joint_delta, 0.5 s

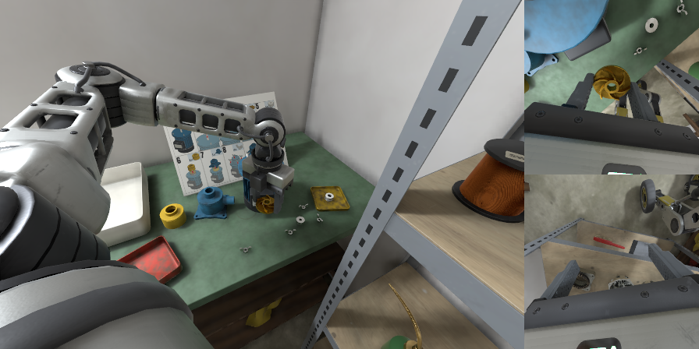R joints 46 135 -120 133 67 -25 3, 13 -457 46, 0 0 -100, 0 100 0, 110. L joints 99 63 -110 113 -91 77 53, 399 276 132, 0 0 -100, 5 -100 0, 55. Torso joints 435. Base. Head 39 39. Camera 107 54 519, 60 49 -63, 63 -78 0

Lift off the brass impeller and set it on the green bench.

R504497495497495500503500 L368439433459377351437490 T502 B500500500
